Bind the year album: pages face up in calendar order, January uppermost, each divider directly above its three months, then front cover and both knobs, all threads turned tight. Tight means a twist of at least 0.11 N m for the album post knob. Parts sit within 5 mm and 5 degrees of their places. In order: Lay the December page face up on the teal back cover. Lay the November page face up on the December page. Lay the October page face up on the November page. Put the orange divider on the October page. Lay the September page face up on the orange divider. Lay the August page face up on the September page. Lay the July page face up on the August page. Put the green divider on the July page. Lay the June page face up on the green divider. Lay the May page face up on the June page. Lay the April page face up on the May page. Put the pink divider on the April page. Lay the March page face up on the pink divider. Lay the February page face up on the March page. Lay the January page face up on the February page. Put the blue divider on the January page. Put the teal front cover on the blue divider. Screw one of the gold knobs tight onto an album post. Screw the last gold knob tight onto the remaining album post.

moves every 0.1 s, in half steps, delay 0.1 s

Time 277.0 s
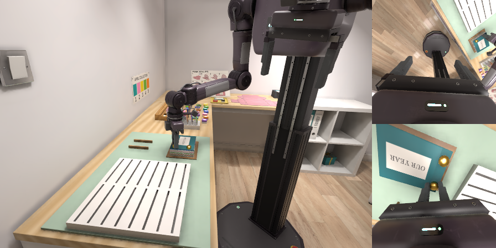C521 R493605443500600500506500400021e572533485 L559516355506598517440490579110e625431323

R500498500500616500500
R500498502500616500500
R500498502500614500500
R500498502500614500500
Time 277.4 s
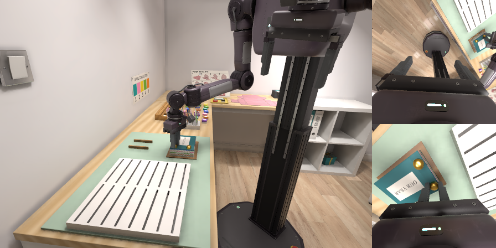C521 R493605443500600500427500432021e573533481 L559516355506598517440490579110e625431323

R500498502500616500500
R500498502500616502500
R500498502500616500500
R502498501500616500500e490496465
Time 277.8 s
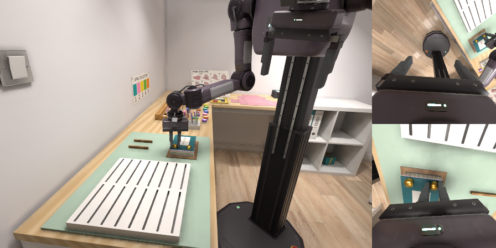C521 R493605443499600500401499513022e572533474 L559516355506598517440490579110e625431323

R502498501500618500500e492498481
R503498503500618500500e492500492
R503498503500616500500e493500496
R502498501500616500500e491500498
